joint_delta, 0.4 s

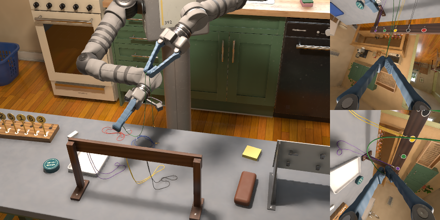R joints 60 39 -68 98 39 -122 11, 697 -364 1010, 68 -66 -33, 54 15 83, 1. L joints 109 -5 -98 44 136 -45 4, 735 -230 1249, 44 -74 -51, 81 58 -13, 0. Camera 1907 -356 1965, -79 12 -60, 18 98 -5

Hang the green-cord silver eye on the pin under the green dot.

R632499305369433659106499 L492493428512544528900500
